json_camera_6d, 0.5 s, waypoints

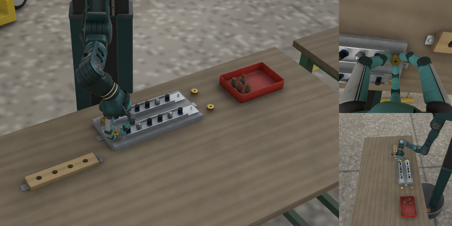R -172 61 1806, -4 78 63, -99 6 -13, 22, tips 0 -19 152, 16 9 153, -17 10 153. Base. Camera 1229, 4 -78 -63
{"arm": {"position": [-0.172, 0.061, 1.806], "rotation": [0.136, 0.625, -0.769, -0.990, 0.056, -0.130], "gripper": 0.022, "thumb": [0.000, -0.019, 0.152], "index": [0.016, 0.009, 0.153], "middle": [-0.017, 0.010, 0.153]}, "base": [0.000, 0.000, 0.000]}

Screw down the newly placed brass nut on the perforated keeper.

{"arm": {"position": [-0.172, 0.061, 1.807], "rotation": [-0.669, 0.451, -0.592, -0.743, -0.443, 0.502], "gripper": 0.005, "thumb": [0.000, -0.009, 0.147], "index": [0.003, 0.002, 0.145], "middle": [-0.003, 0.002, 0.145]}, "base": [0.000, 0.000, -0.001]}
